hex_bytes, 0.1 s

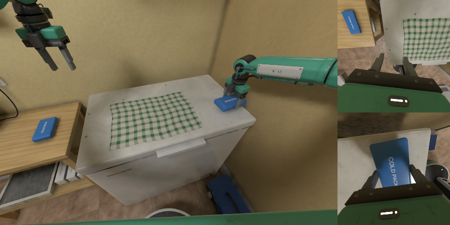R 345 457 545, 6 100 3, 38 0 -93, 90. L -385 211 445, 0 100 0, 100 0 6, 55. Base. Camera 1367, 0 71 70, 100 0 0

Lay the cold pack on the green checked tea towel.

7327A87BE80780B72E38581E7FE8408008097F0B0B800800800
